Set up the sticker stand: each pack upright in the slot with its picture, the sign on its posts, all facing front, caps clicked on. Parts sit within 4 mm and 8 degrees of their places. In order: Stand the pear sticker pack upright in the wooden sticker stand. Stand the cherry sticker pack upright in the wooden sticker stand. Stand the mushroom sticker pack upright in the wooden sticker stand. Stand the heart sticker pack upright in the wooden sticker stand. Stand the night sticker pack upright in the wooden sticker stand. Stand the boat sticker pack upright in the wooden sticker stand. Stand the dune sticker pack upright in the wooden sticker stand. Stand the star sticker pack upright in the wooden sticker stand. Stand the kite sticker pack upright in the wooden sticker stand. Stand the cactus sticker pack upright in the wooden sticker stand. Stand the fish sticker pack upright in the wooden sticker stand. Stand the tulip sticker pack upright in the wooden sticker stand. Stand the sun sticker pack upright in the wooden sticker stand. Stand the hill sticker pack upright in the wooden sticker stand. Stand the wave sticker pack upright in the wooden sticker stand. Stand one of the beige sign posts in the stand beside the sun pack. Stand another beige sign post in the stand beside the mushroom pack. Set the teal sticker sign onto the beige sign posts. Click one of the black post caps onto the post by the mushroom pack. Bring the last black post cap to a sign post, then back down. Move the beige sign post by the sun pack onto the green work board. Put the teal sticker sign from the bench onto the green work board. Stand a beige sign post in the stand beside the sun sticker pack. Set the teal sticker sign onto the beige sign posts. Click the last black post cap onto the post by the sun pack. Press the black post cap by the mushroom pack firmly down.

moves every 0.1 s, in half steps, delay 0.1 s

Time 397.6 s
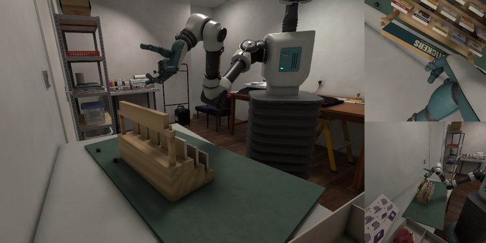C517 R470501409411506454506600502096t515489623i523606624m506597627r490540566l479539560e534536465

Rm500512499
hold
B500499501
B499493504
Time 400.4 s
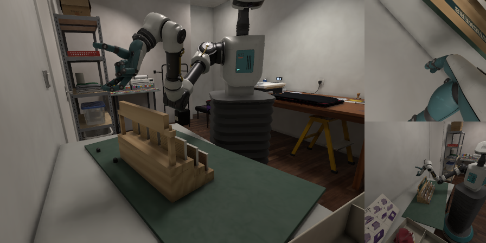C517 R441501393422506437505600504096t515488623i523606624m506607626r490540566l479539560e492536461

R499504504499502496500t500506501i500495501m500496499
R494514507497506489500t500518501i500485501m500488499
R486532513494514476500i500486501m500489500
R479546517491522465500t500514500i500489499m500487500
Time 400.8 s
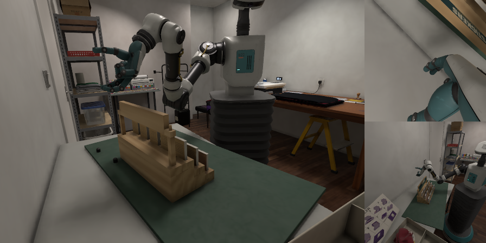C517 R440504394421511440513599501077t515503624i523592626m506597625r490540566l479539560e489536463

R474562522490530452500t500515500i500489499m500488500
R471570526490534444500t500516500i500488500m500488500
R470574527491536440500t500514500i500487500m500488500
R468572529493540438500t500503500i500488500m500488500
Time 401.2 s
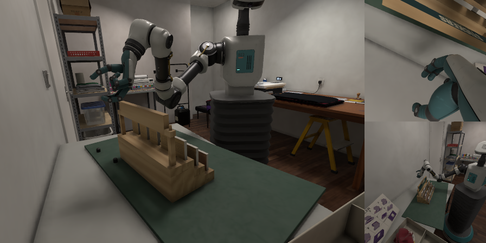C517 R434519399418536456545589489045t515520624i523578625m506582625r490540566l479539560e479533471

R470570529496540437500t500501500i500495500m500488500
R472568530498542437500t500501500i500496500m500495500
R477570533498540437500m500496500
R478574536498542437500t500499500i500501500m501500500
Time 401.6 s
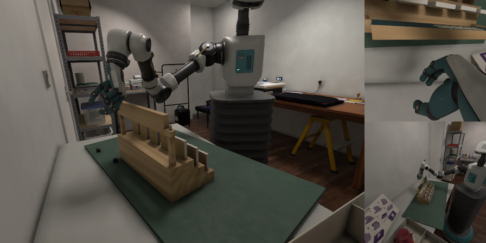C517 R427536406433571479573560469034t515522624i523571625m506571625r490540566l479539560e468527481

R481578541499542438500t500507499i500497500m500495499r500500499l500500499
R485580544501542440500t500502500i500499500m500499500r500500501l500499500
R491588549501542440500t500509499i500496500m500496499r500500499l500500499
R494592554501542440500t500498500i501500500m500501500r500500501l500500501
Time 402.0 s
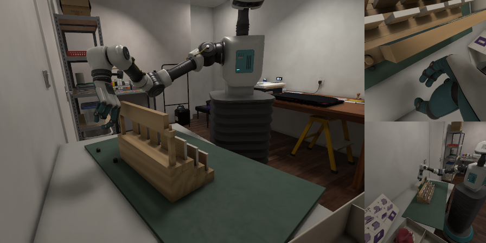C517 R425552414458591494580533449028t515526624i523569625m506569625r490540566l479539559e460522493

R498594557498542442500i500501500
R500592556497542446500t500496501m500502501
R502586550498540452500
R500576541500534461500l500500499
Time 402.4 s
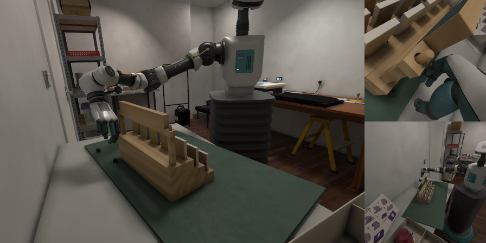C517 R426571424493600501569506428032t515524624i523570625m506570625r490540566l479539560e456519504

R501562527499524473500
R502550517500514485500
R504534509500506494500
R503518505
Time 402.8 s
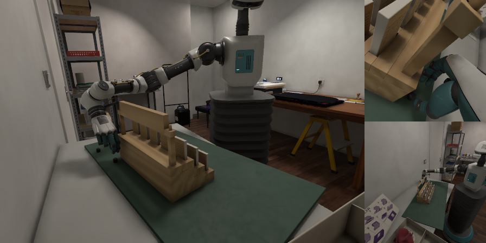C517 R426581428506600501560497420032t515524624i523570625m506570625r490540566l478539559e457522505

hold
R504498501
hold
hold
R504504501
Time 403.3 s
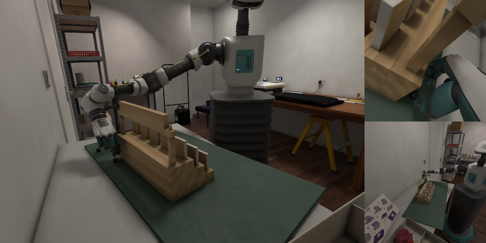C517 R426583428506600500560497420032t515524624i523570625m506570625r490540566l478539559e458522504

R504514501
R502524500
R502526500500500502500
R502526500
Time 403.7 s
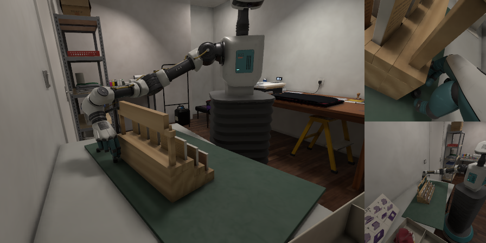C517 R425587428506600500560497420032t515524625i523570625m506570625r490540566l478539559e459525502

R503520503
R503514503
R504506501
hold
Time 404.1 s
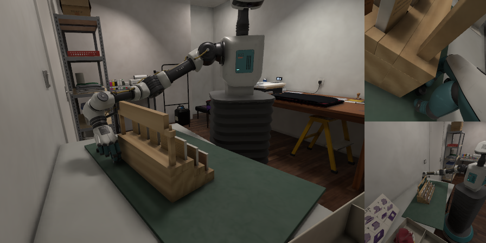C517 R425591428506600500560497420032t515524625i523570625m506570625r490540566l478539559e461527501

hold
R503496503
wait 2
Rt500512500i500489500m500488500
R504496501500500498500
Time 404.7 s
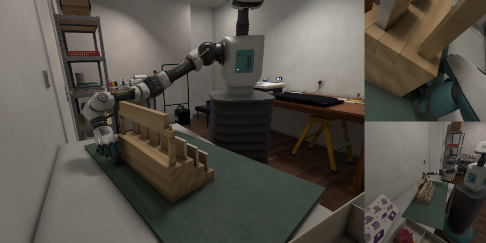C517 R425591428506600500560497420027t515526625i523568625m506568626r490540566l478539559e461527501

Rt500511500i500488500m500489500
R504496501503500497500t500507498i500497499m500496498r500500499
Rt502517494i499494497m499493496r500500497l501500498
Rt503526488i498490495m499489493
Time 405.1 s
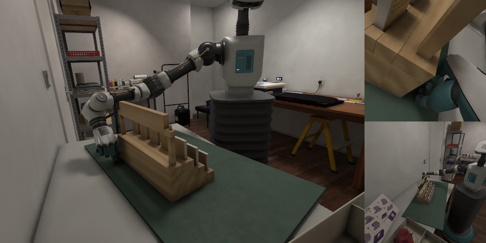C517 R425591428508600502560497420011t515534624i524560625m506559625r490540565l479539559e461527498

R503490503t503525489i498488495r500500497l501501497
R504480501500500500500t502525489i497485495m500488494r500500497
R505464497500500498500t502523490r500500497l501500498
R511448488503504497500r500500497l500500498
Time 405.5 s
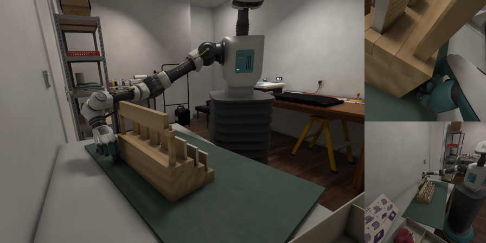C517 R425588428508600502560497420009t516536623i524561625m506559624r490540562l479540556e461526499

R519432474505508497500t502524490r500500497l500500498
R527418459509514498500
R540408442511520497500r500501497l500501498
R552404427513524497500
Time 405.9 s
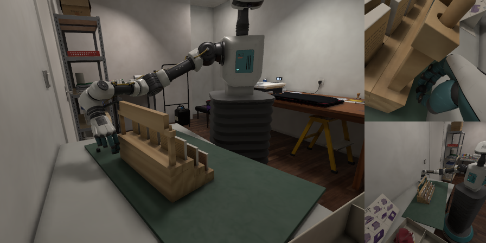C517 R430574420510599506553500415009t516536624i524561625m506559624r491540559l479540553e459523498

R563406417512528501500
R570408413511532505500m499488495r499501499l500501499
R576412414509536506500
R577414417504538507500
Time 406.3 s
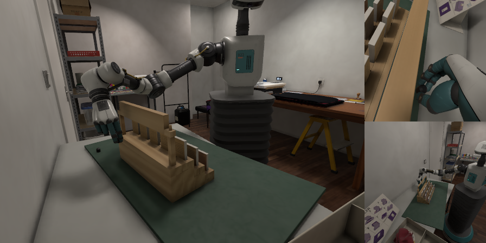C517 R442557404510599512535508407008t515536624i524561625m505558625r490541557l478541552e464527488

R578412421500540508500i498485494r500502499l500500499
R580412423496542507500
R579414425494542507500
R581414428492542506500
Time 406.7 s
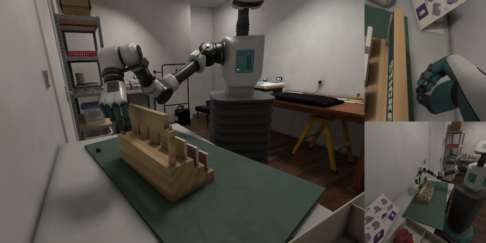C517 R459539387508599507505507400008t515536624i525560625m505558625r490543556l478542551e475531473

R585416433492542506500
R588420438492544506500
R594436448493544504500
R594456456493544504500
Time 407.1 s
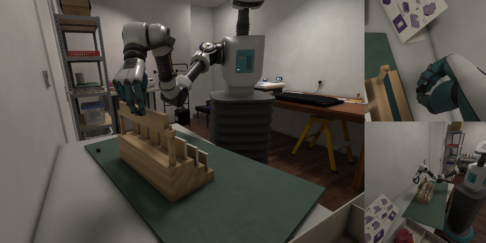C517 R474526376507600500479502402008t515536624i525560625m505558625r490543556l478542551e496531454

R584486472493540504500
R569508481495536505500
R546524491497526505500
R528526497499516504500
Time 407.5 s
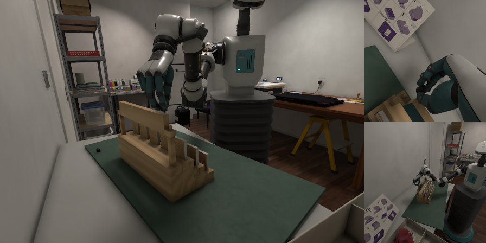C517 R487527371504600495457497410008t515536624i525560625m505558625r490543556l478542551e514535449

R512518501
R506510501
hold
hold
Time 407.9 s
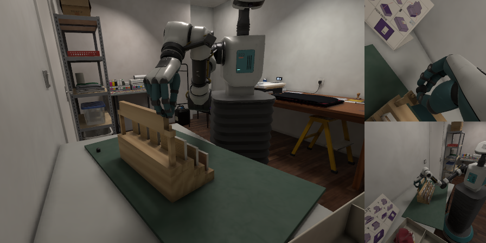C517 R489530371503600495454497411008t515536624i525560625m505558625r490543556l478542551e516537450

Rt502524490i496485494
hold
R501496502
hold
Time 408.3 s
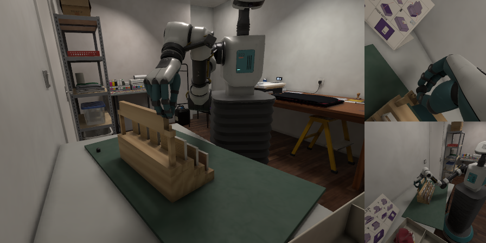C517 R489530371503600495454497411008t515536624i523561625m505558625r490543556l478542551e516537450

hold
R501496504
hold
hold
hold
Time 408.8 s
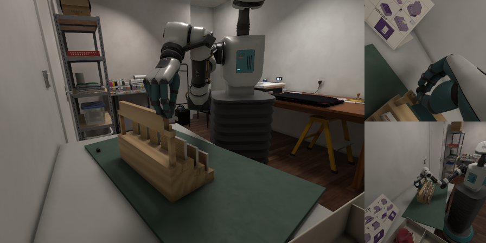C517 R488530371503600495454497411008t515536624i523561625m505558625r490543556l478542551e516537450

R503502505498500501500
R504508507496500501500
R506516508
R505520505
R503518503
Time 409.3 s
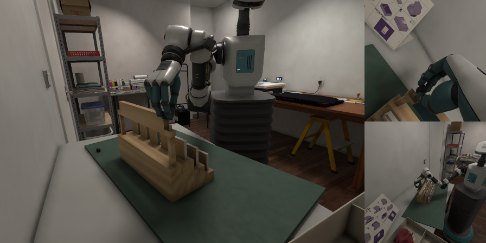C517 R489533372502600493454495411008t515536624i523561625m505558625r490543556l478542551e516540452

R503516503
R504510501
R504508501
hold
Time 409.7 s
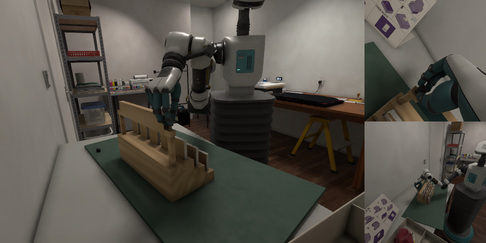C517 R489536372502600493454495411008t515536624i523561625m505558625r490543556l478542551e516542453

R501500502
hold
hold
R503506503t502527488i497482492m500488494
R503514503
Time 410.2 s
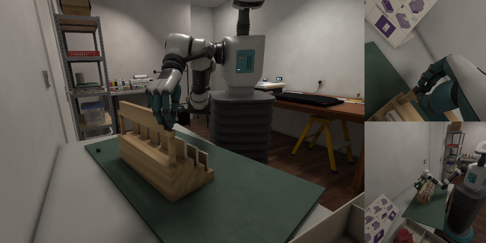C517 R489537372502600493454495411008t515536624i523561625m505558625r490543556l478542551e516542454

R503518503
R501516502t503528487m501487493
R501516502500500500500t503529487
Rm500487494
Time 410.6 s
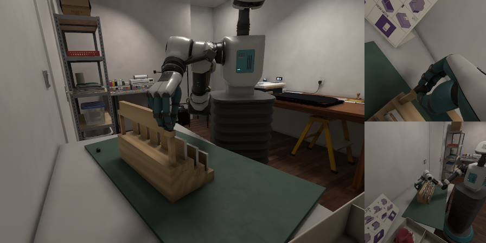C517 R489538372502600492454494411008t515536624i522560625m506558624r490543556l478542551e516543455

R504502501m499488495
R504488501
R504484501
R504482501t502526488i499483493m499489495
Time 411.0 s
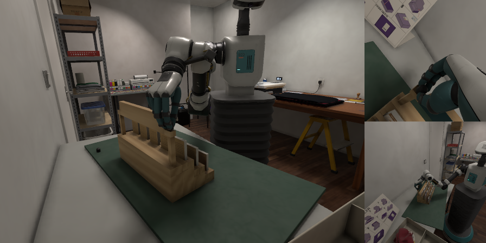C517 R489538372502600493454495411009t514536624i522560625m506558625r490543556l478542551e516543454

Rt501520492i499486495m499493497
hold
Rt502519493i498488496m500492497
Rt503520492
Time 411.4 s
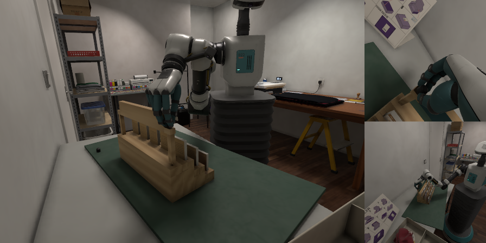C517 R489536372502600493454494411008t513535624i523559624m506558625r490543556l478542551e516542454

R501496502
hold
hold
R503502503500504500500t503521492i498487495m500492496
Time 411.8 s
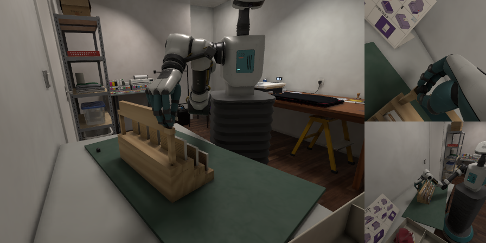C517 R489537372502600493454494411008t513535624i524559625m506558625r490543556l478542551e516542454

R503506503500508500500
R504512501500510500500t504522491i497487495m500491496
R504510501500510500500
Rt504523490i497487494
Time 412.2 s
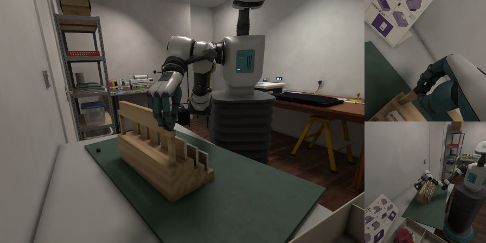C517 R489538372502600492449494414008t513535624i524559625m506558625r490543556l478542551e518543454

R501504502502504500500t505527488i497485493m499489495
Rt505528488
Rt506529487i497484493m499488494
Ri497484493m500487494
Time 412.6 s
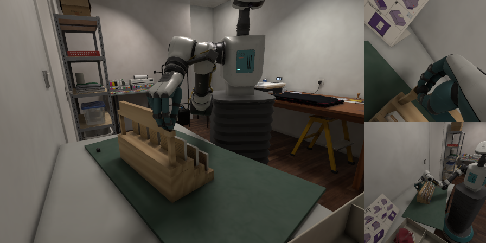C517 R489539372501600492448494415007t513536624i524558624m506558624r490543556l478542551e518543454

Rt503516494i498492497m500494497
R503502503499500498500t499500500i499500500m499500500
Rt499498500i499502500m499502500
R501504502499500498500t500496500i500504500m500504500
